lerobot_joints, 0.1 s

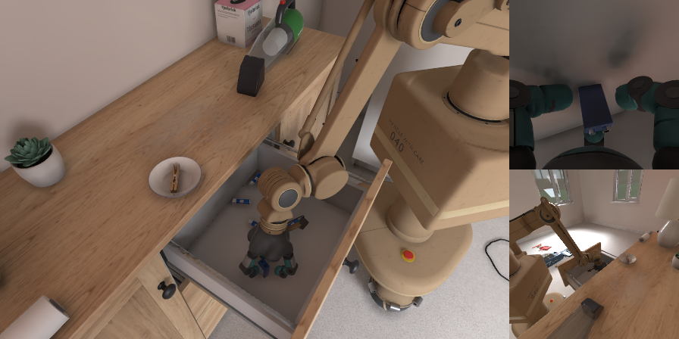R joints -14 72 160 15 75 -71, 618 204 27, 19 31 -93, 8 94 33, 44, tips 0 -33 109, 29 17 109, -28 16 109. Torso joints 14. Camera 695 505 726, -12 -65 -75, -98 20 -1
{"j1.pos": -14.1, "j2.pos": 72.2, "j3.pos": 159.7, "j4.pos": 15.1, "j5.pos": 75.0, "j6.pos": -71.2, "grip.pos": 33, "thumb_x.pos": 0.0, "thumb_y.pos": -32.8, "thumb_z.pos": 109.3, "index_x.pos": 28.8, "index_y.pos": 16.6, "index_z.pos": 109.1, "middle_x.pos": -27.5, "middle_y.pos": 15.9, "middle_z.pos": 109.1, "t1.pos": 14.4}

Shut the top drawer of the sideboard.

{"j1.pos": -13.9, "j2.pos": 70.0, "j3.pos": 159.2, "j4.pos": 15.1, "j5.pos": 75.0, "j6.pos": -71.5, "grip.pos": 36, "thumb_x.pos": 0.0, "thumb_y.pos": -34.4, "thumb_z.pos": 109.6, "index_x.pos": 29.2, "index_y.pos": 17.0, "index_z.pos": 109.6, "middle_x.pos": -28.7, "middle_y.pos": 16.4, "middle_z.pos": 108.9, "t1.pos": 14.4}
